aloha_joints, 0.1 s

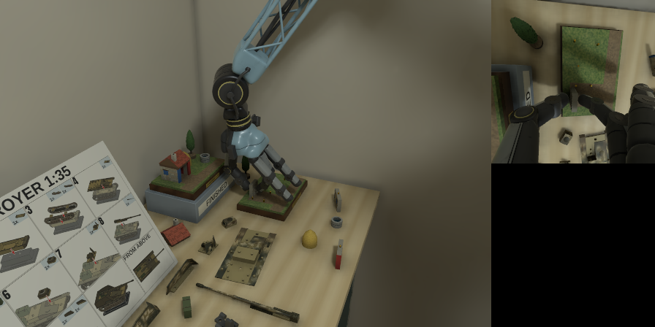R joints -29 83 26 72 123 -45 26, 622 480 55, 7 -18 -98, -58 -81 11, 16, tips 0 -20 175, 30 111 168, 0 19 178, -30 111 168. Torso joints 820. Camera -302 631 610, 88 -13 -47, -15 -99 -1
[-0.502, 1.446, 0.449, 1.254, 2.151, -0.787, 0.449, 0.11, 0.000, -0.020, 0.175, 0.030, 0.111, 0.168, 0.000, 0.019, 0.178, -0.030, 0.111, 0.168, 0.820]

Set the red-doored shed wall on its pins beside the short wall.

[-0.501, 1.442, 0.449, 1.259, 2.151, -0.787, 0.450, 0.12, 0.000, -0.022, 0.175, 0.030, 0.118, 0.163, 0.000, 0.020, 0.178, -0.030, 0.118, 0.163, 0.820]
